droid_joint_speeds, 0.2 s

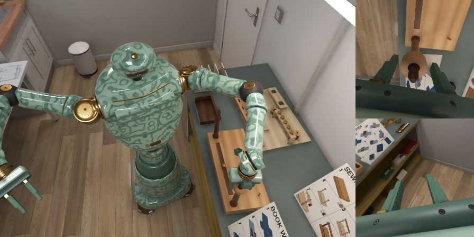R joints 64 126 -58 115 -43 49 -64, 364 -495 392, 77 36 -53, 42 -91 0, 46. L joints -66 147 67 76 -100 96 165, 565 228 247, 3 -3 -100, 41 91 -1, 65. Torso joints 378. Base. Camera 821 -115 1173, -58 21 -79, 40 92 -4

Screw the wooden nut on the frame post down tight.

[0.00, 0.00, 0.00, 0.00, 0.00, 0.00, 0.00, 0.58, -0.01, 0.02, 0.00, 0.00, 0.00, -0.01, 0.04, 0.65, 0.000, 0.000, 0.000, 0.00]
